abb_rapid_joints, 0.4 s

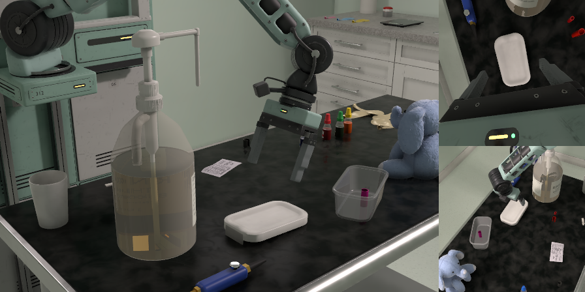R joints -33 56 1 81 -24 60 -41, 718 121 1024, 0 -41 -91, -100 0 0, 110. Torso joints 844. Camera 1455 -609 1458, -73 59 -35, 63 78 -1
MoveAbsJ [-33.3,55.8,0.7,80.7,-23.8,59.8,-41.0], vmax, fine, tool0;
g_MoveTo 109.8;
Set_torso [844.3];

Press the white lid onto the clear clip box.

MoveAbsJ [-33.1,56.8,0.4,81.3,-24.4,57.9,-40.7], vmax, fine, tool0;
g_MoveTo 110.0;
